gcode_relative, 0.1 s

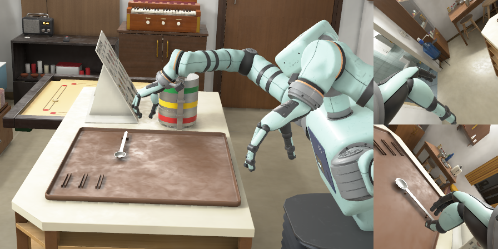R 652 -294 106, 5 -7 -100, 100 2 5, 20, tips 13 23 105, 20 56 105, 5 55 105. L 386 430 268, 0 0 -100, -87 -50 0, 81, tips 13 10 103, 18 -89 104, 3 -90 105. Base. Camera 573 1335 640, -3 -94 -33, -100 2 5

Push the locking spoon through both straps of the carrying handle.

T1 G91 G1 X13.7 Y13.1 Z-11.7 A0.7 B-0.2 C-0.2 S20.4
